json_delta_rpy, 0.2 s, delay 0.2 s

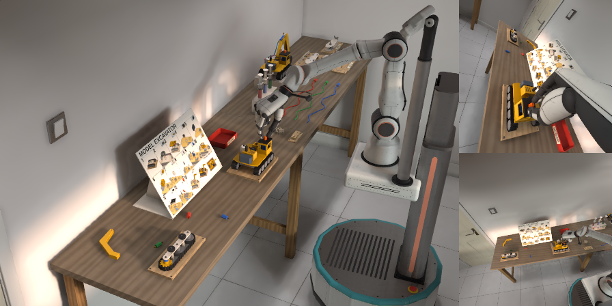R 537 219 152, 12 7 -99, 59 80 13, 3, tips 22 52 176, 22 88 178, 10 64 89, -14 61 79, -31 59 72. Base. Camera -134 2365 1447, 31 -79 -53, -93 -37 0

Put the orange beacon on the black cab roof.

{"arm": {"position": {"x": -0.1, "y": -0.3, "z": 2.4}, "grip": 0.03, "thumb": {"thumb_x": 0.5, "thumb_y": -1.0, "thumb_z": -0.2}, "index": {"index_x": 0.0, "index_y": -1.2, "index_z": 0.4}}}
